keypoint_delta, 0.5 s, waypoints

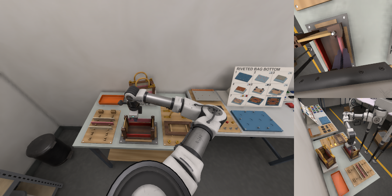R -74 572 387, 0 100 0, 3 0 100, 4. Base. Camera 664, 0 70 72, 100 0 0

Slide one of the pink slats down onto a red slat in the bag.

R500513499500500506500500497 B500500500
